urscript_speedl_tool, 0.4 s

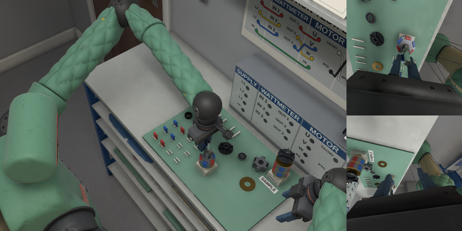R 310 1035 494, -42 89 17, -38 0 -93, 68. L 99 1113 757, 0 100 0, -78 0 -62, 18. Camera 1246, 0 78 62, 100 0 0

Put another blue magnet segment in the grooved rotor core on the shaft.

speedl(in_tool([0.001, 0.001, 0.000, 0.00, 0.00, 0.00]), a=5) # right
rq_move(97) # right
speedl(in_tool([0.003, 0.000, 0.005, 0.00, 0.00, 0.00]), a=5) # left
rq_move(217) # left
